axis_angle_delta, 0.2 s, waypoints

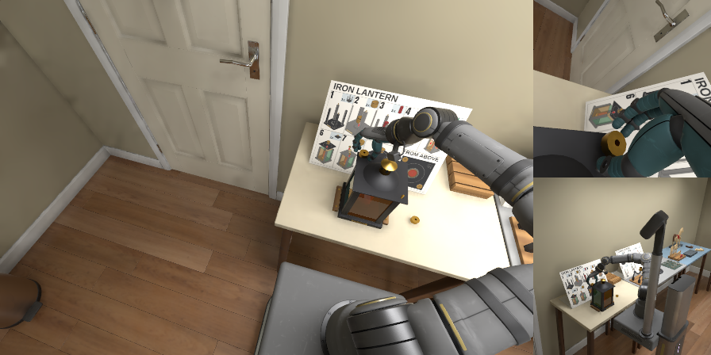R 527 30 197, 0 -2 -100, 63 78 -2, 34, tips 13 16 105, 20 62 105, 5 63 105. Base. Head 16 56. Camera 8 177 748, 54 15 -83, 28 -96 0

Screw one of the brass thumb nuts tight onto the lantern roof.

position: 0.0 -0.1 0.0; rotation: 0.02 0.01 1.00 58.1; gripper: 2.7; thumb: 0.0 0.5 0.0; index: 0.0 -0.5 0.0; middle: 0.0 -0.5 0.0
base: 0.0 0.1 0.0
head: -0.1 0.0
